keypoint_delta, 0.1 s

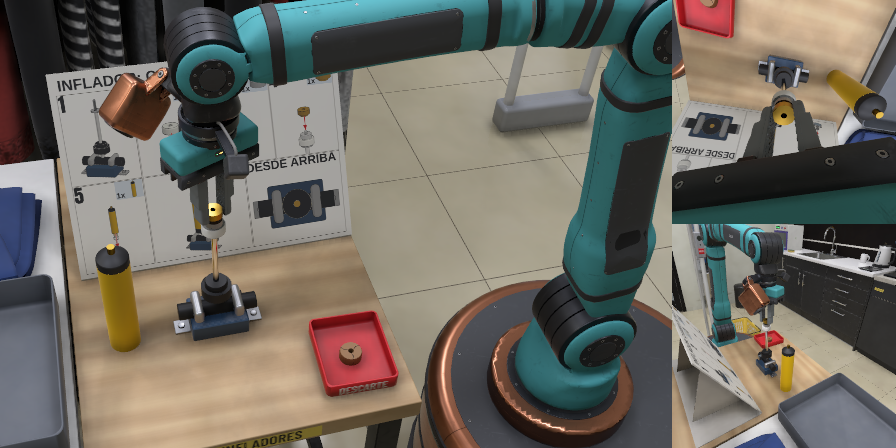R -108 743 807, 0 100 0, -77 0 -64, 22. Camera 1742, 4 69 73, 100 -6 0

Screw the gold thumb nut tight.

R500500500488500475512500526
